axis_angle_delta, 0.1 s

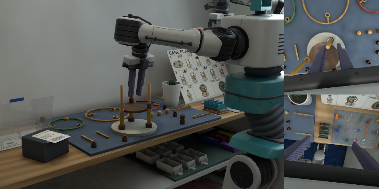R 435 -220 304, 0 0 -100, 0 -100 0, 128. L 451 290 153, 18 1 -98, 5 -100 0, 32. Base. Camera -804 1261 552, 75 -61 -25, -63 -78 0

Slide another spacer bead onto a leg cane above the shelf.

right position: 0.0 0.0 0.0
left position: -3.5 -2.3 -0.1; rotation: -0.07 0.83 -0.56 0.5
base: 0.0 0.0 0.0
